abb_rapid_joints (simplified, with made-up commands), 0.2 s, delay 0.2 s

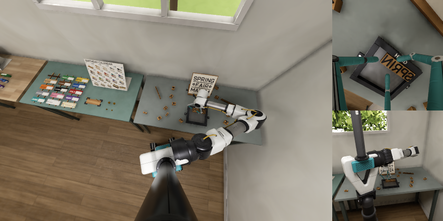R joints 64 83 -93 126 68 -70 153, 386 -415 47, -1 -2 -100, -27 -96 2, 57, tips 0 -35 179, 30 18 179, -31 17 179. Torso joints 465. Base. Camera 31 -24 1125, 35 -8 -93, -24 -97 0
MoveAbsJ [64.2,82.5,-93.3,126.0,68.3,-70.3,153.5], v10, fine, tool0;
g_MoveTo 57.3;
Set_thumb [0.0,-35.0,179.3];
Set_index [30.2,17.5,179.3];
Set_middle [-30.7,17.4,179.4];
Set_torso [465.4];
Set_base [0.0,0.0,0.0];

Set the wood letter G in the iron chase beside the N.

MoveAbsJ [63.5,87.7,-92.1,122.1,71.8,-67.8,103.0], v200, fine, tool0;
g_MoveTo 57.5;
Set_thumb [0.0,-34.9,179.4];
Set_index [30.2,18.2,179.2];
Set_middle [-30.8,17.9,179.4];
